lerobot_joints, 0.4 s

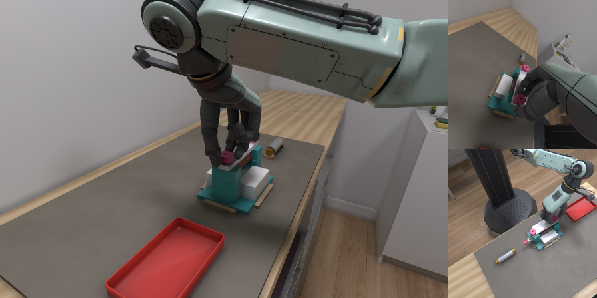R joints -12 45 57 -37 -113 101, 717 15 127, 0 0 -100, -18 -98 0, 34, tips 20 29 148, 31 82 150, 8 83 149, -13 48 80. Torso joints 691. Camera 522 415 334, 41 -82 -41, -89 -46 2
{"j1.pos": -12.3, "j2.pos": 44.8, "j3.pos": 57.0, "j4.pos": -37.0, "j5.pos": -113.1, "j6.pos": 101.5, "grip.pos": 30, "thumb_x.pos": 19.8, "thumb_y.pos": 29.2, "thumb_z.pos": 148.4, "index_x.pos": 31.2, "index_y.pos": 82.4, "index_z.pos": 149.6, "middle_x.pos": 8.3, "middle_y.pos": 82.6, "middle_z.pos": 149.4, "ring_x.pos": -13.4, "ring_y.pos": 48.2, "ring_z.pos": 79.6, "t1.pos": 691.2}

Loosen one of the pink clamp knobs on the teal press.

{"j1.pos": -12.3, "j2.pos": 44.8, "j3.pos": 57.2, "j4.pos": -37.1, "j5.pos": -113.2, "j6.pos": 101.0, "grip.pos": 22, "thumb_x.pos": 19.8, "thumb_y.pos": 33.3, "thumb_z.pos": 148.4, "index_x.pos": 31.2, "index_y.pos": 79.4, "index_z.pos": 149.6, "middle_x.pos": 8.3, "middle_y.pos": 78.6, "middle_z.pos": 149.4, "ring_x.pos": -13.4, "ring_y.pos": 48.2, "ring_z.pos": 79.7, "t1.pos": 691.2}
